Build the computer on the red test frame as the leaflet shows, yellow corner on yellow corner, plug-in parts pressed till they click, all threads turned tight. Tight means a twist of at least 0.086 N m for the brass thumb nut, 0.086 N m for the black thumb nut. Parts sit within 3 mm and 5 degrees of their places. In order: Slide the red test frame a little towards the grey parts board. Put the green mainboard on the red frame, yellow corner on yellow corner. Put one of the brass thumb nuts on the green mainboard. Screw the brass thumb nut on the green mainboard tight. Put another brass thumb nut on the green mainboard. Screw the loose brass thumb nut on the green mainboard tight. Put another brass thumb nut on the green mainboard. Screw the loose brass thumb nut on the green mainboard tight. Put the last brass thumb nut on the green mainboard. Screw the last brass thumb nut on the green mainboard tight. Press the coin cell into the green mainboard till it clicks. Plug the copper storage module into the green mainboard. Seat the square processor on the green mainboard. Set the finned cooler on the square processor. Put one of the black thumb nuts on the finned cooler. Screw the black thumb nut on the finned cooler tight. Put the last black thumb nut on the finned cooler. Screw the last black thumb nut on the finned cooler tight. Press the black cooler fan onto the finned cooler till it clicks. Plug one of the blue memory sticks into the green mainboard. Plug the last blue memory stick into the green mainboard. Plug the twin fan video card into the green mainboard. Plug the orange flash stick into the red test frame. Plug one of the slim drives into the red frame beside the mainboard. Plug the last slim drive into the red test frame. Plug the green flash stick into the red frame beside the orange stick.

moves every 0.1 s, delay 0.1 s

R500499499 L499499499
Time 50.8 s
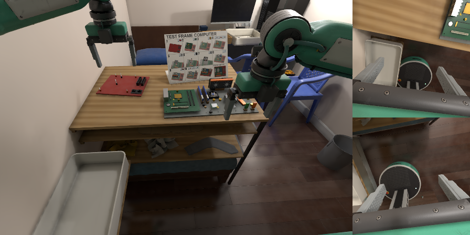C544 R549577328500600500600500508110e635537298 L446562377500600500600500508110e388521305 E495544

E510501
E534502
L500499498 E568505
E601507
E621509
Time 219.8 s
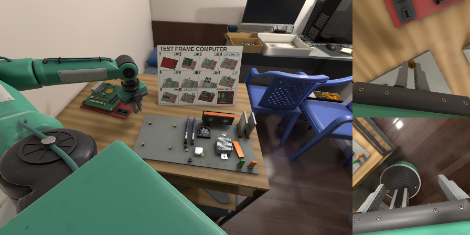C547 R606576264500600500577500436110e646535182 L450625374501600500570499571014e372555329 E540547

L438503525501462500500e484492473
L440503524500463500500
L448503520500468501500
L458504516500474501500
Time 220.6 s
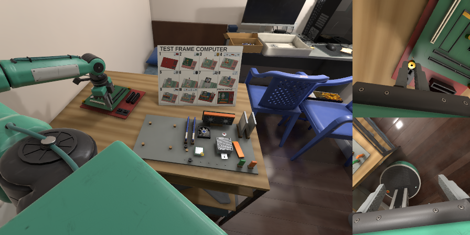C548 R606576264500600500577500436110e646535182 L415631389500600500503500600014e363550315 E540547

L501499499500500500500
hold
hold
L501500500500500499500
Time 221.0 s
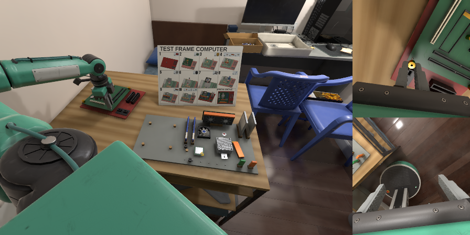C548 R606576264500600500577500436110e646535182 L415631389500600500502500600014e364550315 E540547

L502502500500499499500
L502504500
L501504499
L500504499
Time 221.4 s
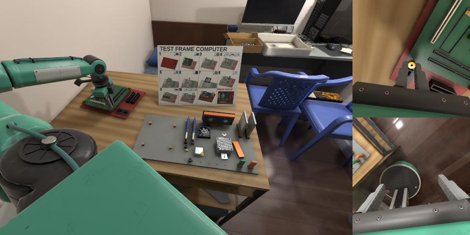C548 R606576264500600500577500436110e646535182 L416633389501600500502500600014e364550316 E540547

L500504499
L500504499
L500504499
L500504499
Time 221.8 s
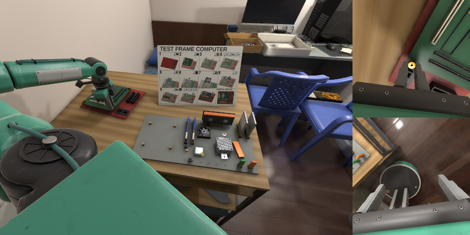C548 R606576264500600500577500436110e646535182 L416635389501600500502500600014e364550317 E540547

L500503499
L500501499
hold
hold
L500500498500523500505e499503499
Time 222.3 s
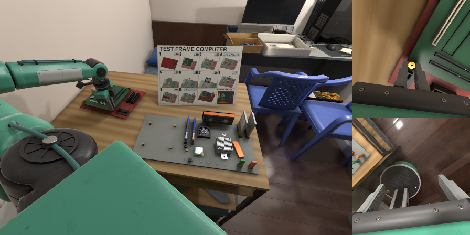C547 R606576264500600500577500436110e646535182 L416636390501600500502500600014e364550317 E540547

L499499496500546500500
L499499496501556500500
L499499496501555500500
L498499497500553500500e500501500
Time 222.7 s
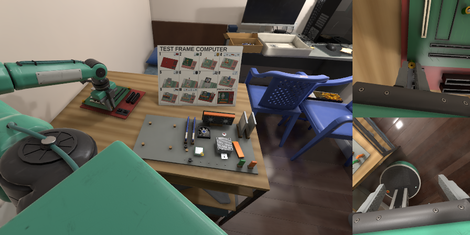C548 R606576264500600500577500436110e646535182 L416636389501600500551499586014e364550316 E540547

L498499497500553500500
L498499498500553500500
L498499498500553500500
L498499499500553500500e499503499
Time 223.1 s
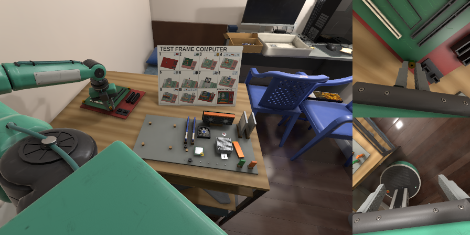C548 R606576264500600500577500436110e646535182 L415636388501600500596499526014e364550315 E540547

L498499499501553500500
L498499500501553500500
L498499500500553500500
L498499501500552500500
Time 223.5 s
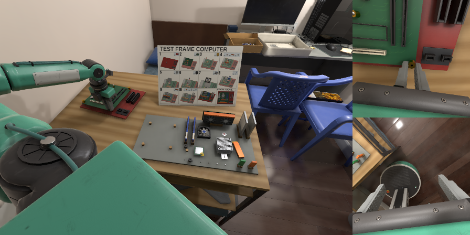C547 R606576264500600500577500436110e646535182 L414636388501600500583499444014e364550315 E540547

L499499501501553500500e501503502
L499499501501553500500
L500499501501553500500
L500499501501553500500
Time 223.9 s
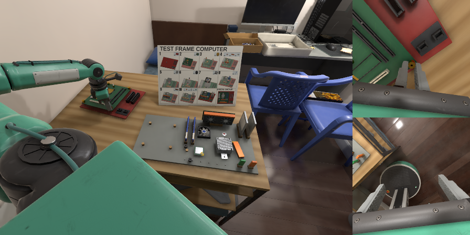C548 R606576264500600500577500436110e646535182 L413636389501600500530500404014e364550315 E540547

L501499501501553500500e502503504
L501499501501553500500
L502499501501553500500
L502499501501553500500
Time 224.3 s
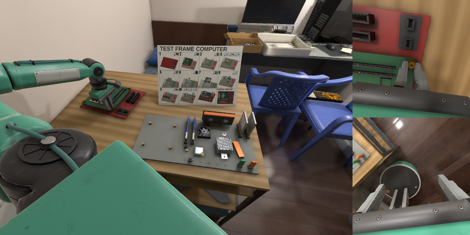C548 R606576264500600500577500436110e646535181 L413636390501600500455501411014e364551316 E540547

L502499500500550500500e502503504
L502499499500532500500
L501499499
hold
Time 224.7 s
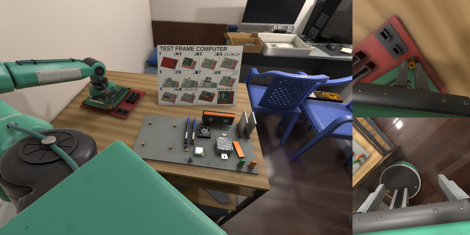C548 R606576264500600500577500436110e646535181 L414635391501600500410501456014e364551317 E540547

hold
L500499498501498500510
L500499498500493500505
L499498498500473500500
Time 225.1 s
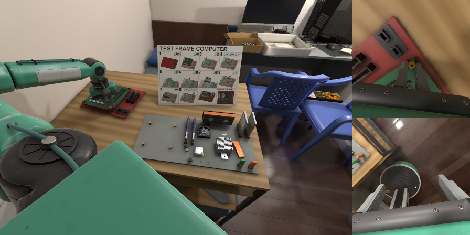C548 R606576264500600500577500436110e646535182 L414636391501600500410501457024e364551317 E540547

L498498498500452500500
L498499496500442500500e498501497
L499499496500440500500e498502497
L501498496500440500500e500501500
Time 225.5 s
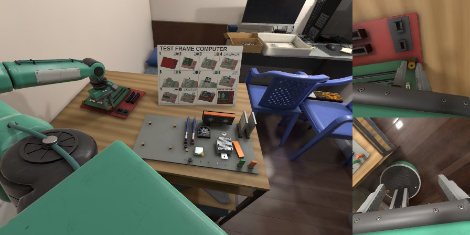C548 R606576264500600500577500436110e646535182 L413636390501600500448501415019e364551316 E540547

L501499496500439500500
L502498497500439500500
L502498498500439500500
L502498499500440499500e501502502
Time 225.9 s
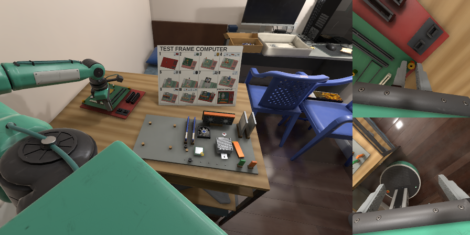C548 R606576264500600500577500436110e646535182 L413636389501600501532500405019e364550315 E540547

L502499499499440499500
L501499499499439500500
L501499499500439500500e501502502
L501499499500440500500
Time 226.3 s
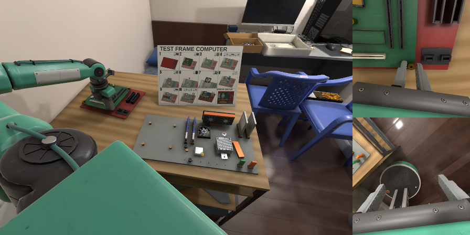C548 R606576264500600500577500436110e646535182 L414636389501600500593499464019e364550316 E540547

L500498500500440500500
L500498500500439500500
L500499500500444500500e500503501
L500499499500464500500
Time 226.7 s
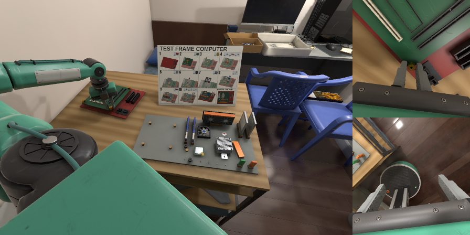C548 R606576264500600500577500436110e646535182 L414635389501600500587499549019e364550316 E540547

L500498499500486500500
hold
L500499499500500500500
L500499499500500500491
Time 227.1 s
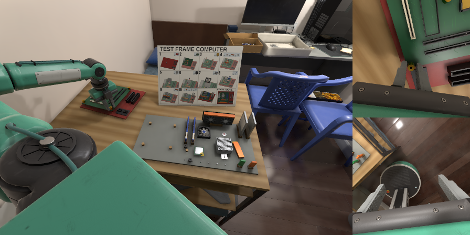C548 R606576264500600500577500436110e646535182 L414636389501600500568499574019e364551316 E540547

L500499499500502500500
L500498498500507500500
L500498499500524500500
L500498499500543500500
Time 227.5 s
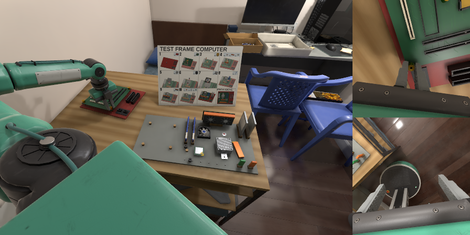C548 R606576264500600500577500436110e646535182 L414636390501600500570499571013e364551316 E540547

L500498499501552500496
L500499499501554500500
L500499499500553500500e499503499
L501498499500553500500
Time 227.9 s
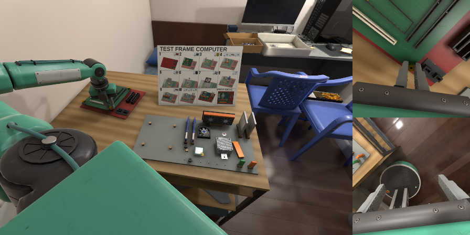C548 R606576264500600500577500436110e646535181 L414636390501600500599499511013e364550316 E540547

L501498499500554500500
L500499499501554500500
L500499498501554500500
L500499498500553500500e499502499
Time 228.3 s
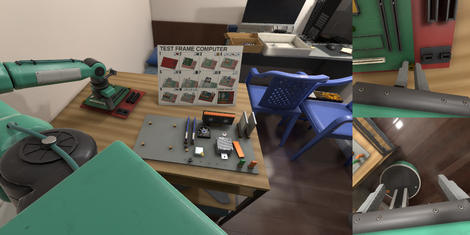C548 R606576264500600500577500436110e646535182 L414635390501600500578499438013e364550316 E540547

L500499498500554500500
L500499498500554500500
L500499498501553500500
L500499498501553500500
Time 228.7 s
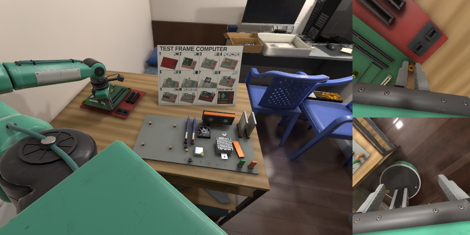C548 R606576264500600500577500436110e646535182 L414635389501600500512500401013e364551316 E540547

L500498498501554500500e501503502
L500498498500554500500
L500498499500553500500
L500498499501550500500
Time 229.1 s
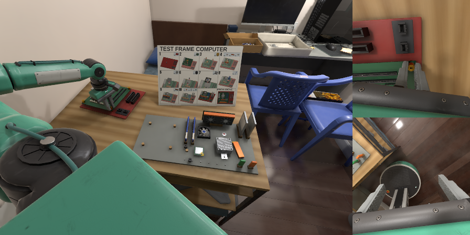C548 R606576264500600500577500436110e646535181 L414636389501600500439501421013e364551316 E540547

L500498499501532500500
L500498499501513500500
hold
hold
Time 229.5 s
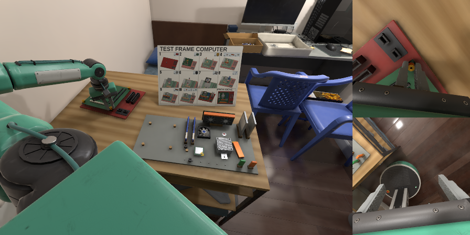C548 R606576264500600500577500436110e646535181 L414636389501600500409501458013e364550316 E540547

hold
hold
L501498498
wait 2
L501497498500498500510
L501497498500492500505
L501497498500473500500e501504502
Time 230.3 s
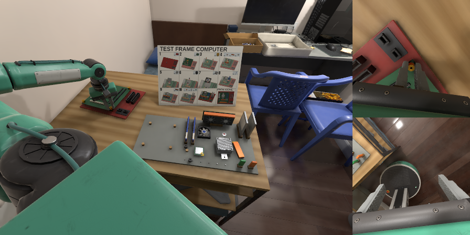C548 R606576264500600500577500436110e646535181 L414636389501600501410501457013e364550316 E540547

L500499499499453500500
L500500500499443500500
L500499499500441500500
L500499499500441500500e499502499
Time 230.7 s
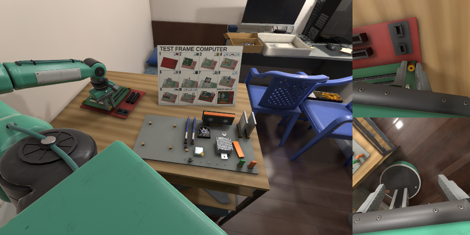C547 R606576264500600500577500436110e646535182 L415635389501600500448500415018e364551316 E540547

L500498498500440500500
L500498499500440500500
L500499499500441500500
L500499499500441500500e501503502
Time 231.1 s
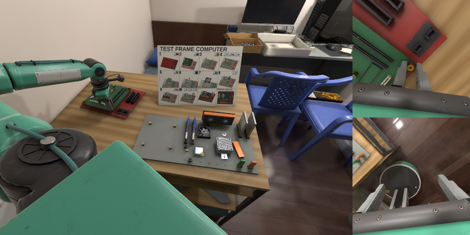C547 R606576264500600500577500436110e646535182 L415635389501600500531500405018e364551316 E540547

L500499499499440500500
L500499499500440500500
L500499499500440500500
L500498499500440500500
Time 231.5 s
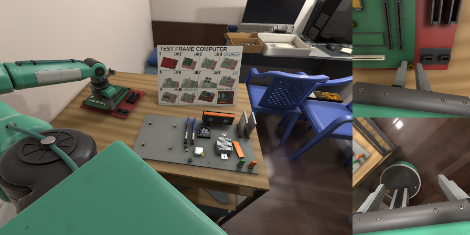C548 R606576264500600500577500436110e646535182 L415635389501600500592499462018e364551316 E540547

L500498499500440499500e500502500
L500499499500440500500
L500499498500441500500
L500499498500441500500
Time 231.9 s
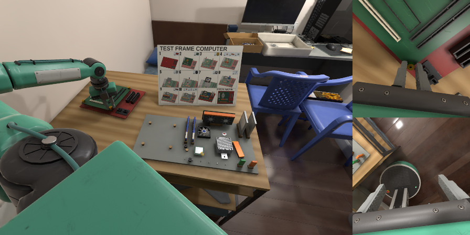C548 R606576264500600500577500436110e646535182 L415635389501600500589499546018e364550316 E540547

L500498499500444500500e500503501
L500498499500464500500
hold
L499500498500498500500
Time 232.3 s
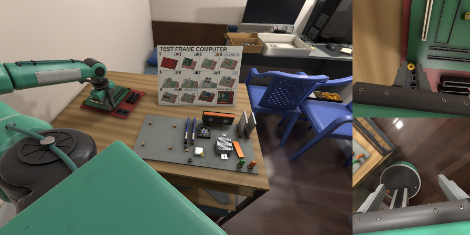C548 R606576264500600500577500436110e646535182 L415636389501600500534500594018e364551316 E540547

hold
L500498499500500500492
L500498499500502500500
L500499499500507500500
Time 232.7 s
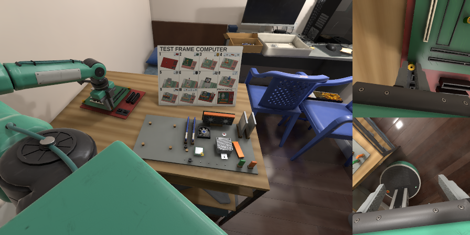C548 R606576264500600500577500436110e646535182 L414636389501600500534500594013e364551316 E540547

L500499499501525500500
L500499499501543500500
L500499499500552500496
L500499499500553500500e501503502
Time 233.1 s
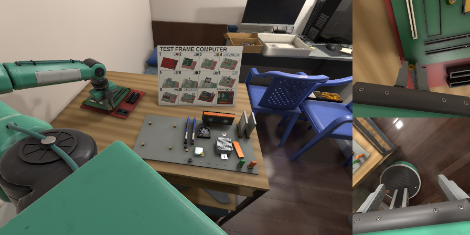C547 R606576264500600500577500436110e646535182 L414636389501600500571499571013e364551316 E540547

L500499499500553500500
L500499499501554500500
L501499499501554500500
L501499499500554500500
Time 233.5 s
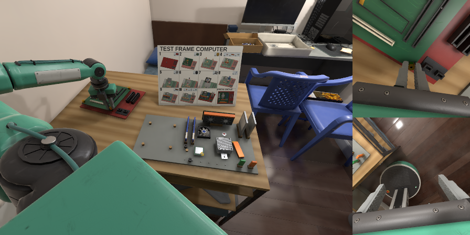C547 R606576264500600500577500436110e646535182 L414635389501600500600499501013e364551316 E540547

L501499499500553500500e500504501
L501499499500553500500
L501499499501554500500
L501499499501554500500
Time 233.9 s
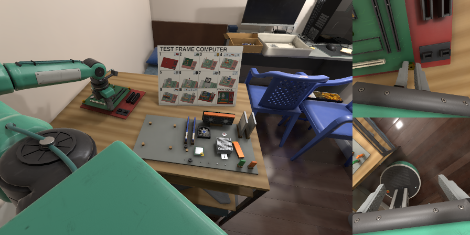C547 R606576264500600500577500436110e646535182 L414636389501600500573499431013e364551316 E540547

L501499499500554500500
L501499499500554500500e501502502
L501499499500554500500
L501499498501554499500
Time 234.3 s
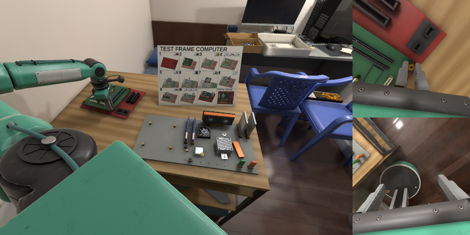C547 R606576264500600500577500436110e646535182 L414635389501600500503500400013e364551316 E540547

L501499498501553499500
L501499498500554500500e499503499
L501499498500554500500
L501499498500550500500
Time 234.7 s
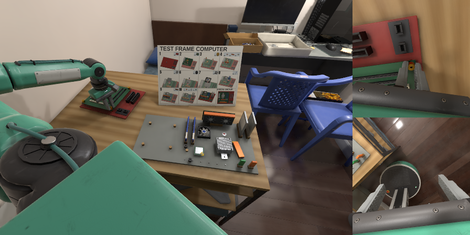C548 R606576264500600500577500436110e646535181 L414635389501600500432501427013e364550316 E540547

L501499498500533500500
hold
hold
hold
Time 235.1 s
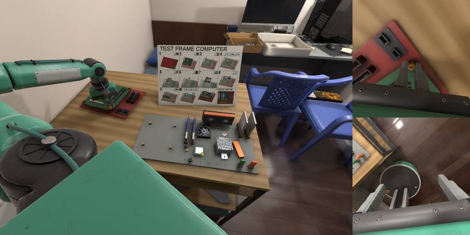C548 R606576264500600500577500436110e646535181 L414635389501600500409501458013e364550316 E540547

L501499498500498499510
L501499498500492499505
L500498498500472500500
L500498499500453500500
